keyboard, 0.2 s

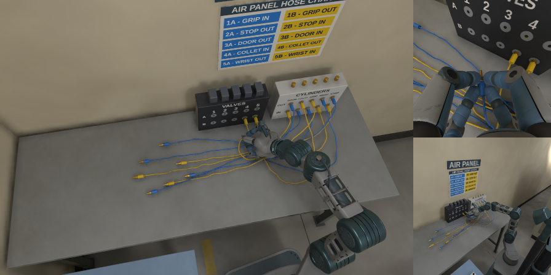R 173 1108 559, -49 68 54, 85 52 10, 15, tips 0 -16 158, 16 0 157, 0 18 158, -18 0 158. Base. Camera 1226, 0 89 45, 100 -1 0

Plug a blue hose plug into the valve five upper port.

> d22 r8 w32 e13 x15 middle 0 -1 -1 ring 1 0 0
